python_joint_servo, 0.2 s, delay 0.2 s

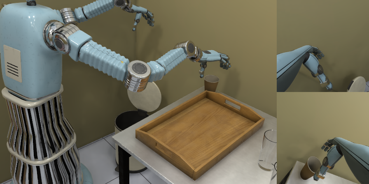R joints 15 71 4 82 -138 44 -147, 594 -603 878, 15 -8 -99, 88 -44 17, 108, tips 16 26 127, 25 151 127, 7 152 127, -11 152 122, -28 154 105. L joints 80 10 -31 61 23 -72 32, 735 -98 946, 0 0 -100, -97 26 0, 108, tips 16 -23 126, 25 -155 127, 6 -155 127, -11 -156 122, -28 -156 103. Torso joints 310. Camera -733 -1094 1600, 70 49 -53, 58 -82 1
right.servo_j([0.263, 1.234, 0.063, 1.432, -2.412, 0.765, -2.567])
right.gripper.move(0.108)
right.move_thumb(0.016, 0.026, 0.127)
right.move_index(0.025, 0.151, 0.127)
right.move_middle(0.007, 0.152, 0.127)
right.move_ring(-0.011, 0.152, 0.122)
right.move_little(-0.028, 0.154, 0.105)
left.servo_j([1.402, 0.182, -0.546, 1.067, 0.402, -1.261, 0.556])
left.gripper.move(0.108)
left.move_thumb(0.016, -0.023, 0.126)
left.move_index(0.025, -0.155, 0.127)
left.move_middle(0.006, -0.155, 0.127)
left.move_ring(-0.011, -0.156, 0.122)
left.move_little(-0.028, -0.156, 0.103)
torso.move(0.310)

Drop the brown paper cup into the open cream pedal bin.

right.servo_j([0.264, 1.215, 0.053, 1.422, -2.437, 0.750, -2.558])
right.gripper.move(0.099)
right.move_thumb(0.016, 0.031, 0.127)
right.move_index(0.025, 0.146, 0.127)
right.move_middle(0.007, 0.146, 0.127)
right.move_ring(-0.011, 0.147, 0.122)
right.move_little(-0.027, 0.148, 0.106)
left.servo_j([1.402, 0.181, -0.546, 1.065, 0.401, -1.258, 0.557])
